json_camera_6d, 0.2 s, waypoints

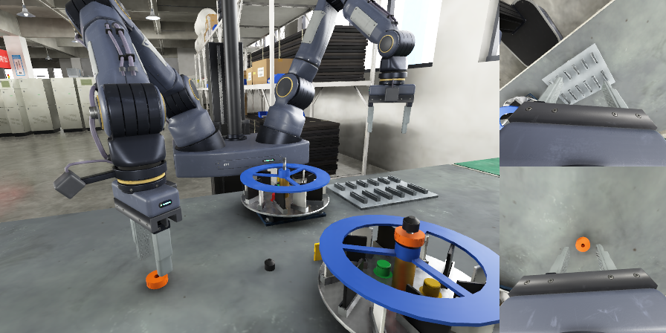R -148 141 419, 3 96 28, -74 -17 65, 50. L 394 -110 784, 3 96 28, 92 8 -37, 77. Base. Camera 296, -3 -96 -28
{"right": {"position": [-0.148, 0.141, 0.419], "rotation": [-0.673, 0.225, -0.704, -0.739, -0.169, 0.652], "gripper": 0.050}, "left": {"position": [0.394, -0.110, 0.784], "rotation": [0.379, -0.268, 0.886, 0.925, 0.081, -0.371], "gripper": 0.077}, "base": [0.000, 0.000, 0.000]}

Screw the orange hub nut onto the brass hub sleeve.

{"right": {"position": [-0.148, 0.147, 0.421], "rotation": [-0.673, 0.225, -0.704, -0.739, -0.168, 0.653], "gripper": 0.050}, "left": {"position": [0.395, -0.110, 0.784], "rotation": [0.379, -0.268, 0.886, 0.925, 0.081, -0.371], "gripper": 0.077}, "base": [0.000, 0.000, 0.000]}
